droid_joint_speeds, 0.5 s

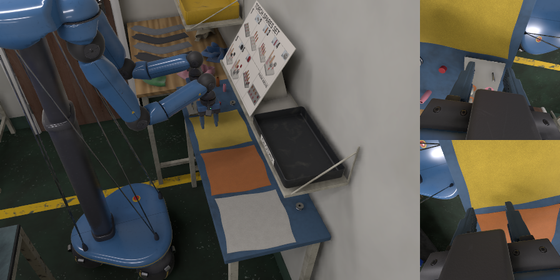R joints -16 12 92 0 -103 -70, 492 -97 111, 0 1 -100, 100 -6 0, 51. L joints -16 12 92 0 -103 -77, 491 94 111, 0 0 -100, -100 5 0, 51. Torso joints 802. Base. Camera 173 -1345 1196, 18 71 -68, 96 -28 -4

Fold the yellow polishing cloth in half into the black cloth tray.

[0.01, 0.01, -0.02, 0.00, 0.01, -0.01, 0.46, -0.01, 0.01, -0.02, 0.00, 0.01, 0.00, 0.46, 0.000, 0.015, -0.022, 0.000]
